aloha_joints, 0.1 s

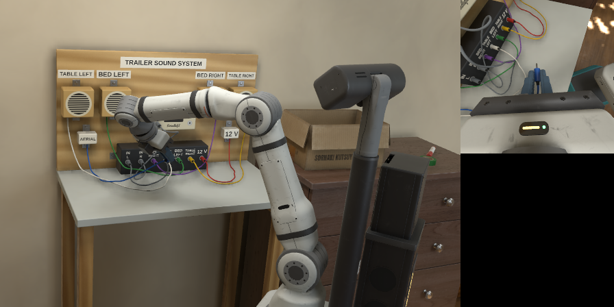R joints -2 18 87 -42 91 114, 545 -130 134, -19 -67 -71, -96 28 0, 12. Torso joints 255. Base. Camera -257 1293 686, 37 -88 -31, -91 -41 9
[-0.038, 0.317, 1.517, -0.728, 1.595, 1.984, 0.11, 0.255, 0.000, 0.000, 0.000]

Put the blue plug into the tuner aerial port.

[0.000, 0.229, 1.543, -0.773, 1.500, 1.790, 0.00, 0.255, 0.000, 0.000, 0.000]
